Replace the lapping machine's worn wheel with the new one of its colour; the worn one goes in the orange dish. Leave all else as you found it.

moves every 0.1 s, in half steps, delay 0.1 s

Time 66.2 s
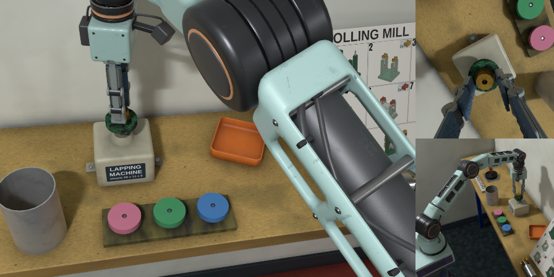C545 R471631401500600499479499402037e513545326

R500500500502572500500
R500500500500538500500
R500502500500516500500
R502502502500504500500
hold
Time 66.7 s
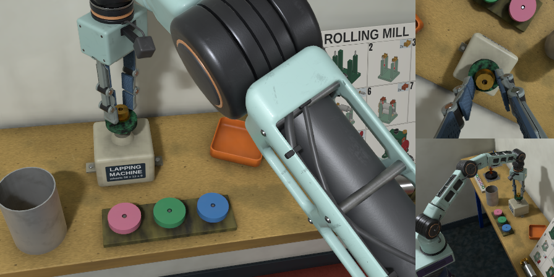C545 R471631401500600500445500416037e511546325

R500500500500500500478
hold
hold
hold
hold
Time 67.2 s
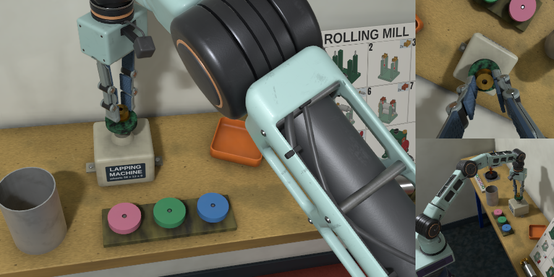C545 R471631401500600500445500416027e511546325

hold
hold
hold
R500500500500452500500
R500500500500406500500
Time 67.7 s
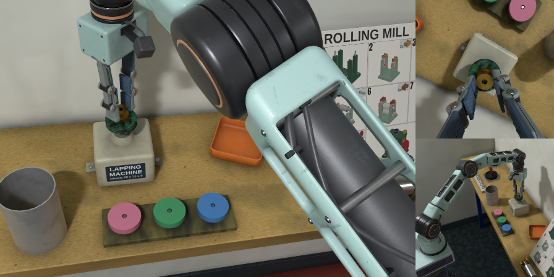C545 R471631401500600500449500414026e511546325

R500500500500394500500
R500500500500392500500
R500500500500392500500
R500500500500390500500
R500498500500390500500
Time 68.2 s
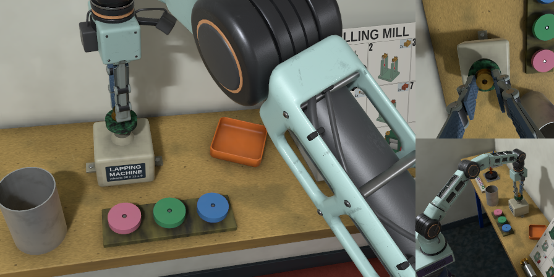C545 R471631401500600500547500412026e515544327

R500498500500392500500
R500498500500390500500
R500496500502392500500
R500496500502392500500
R500496500500390500500
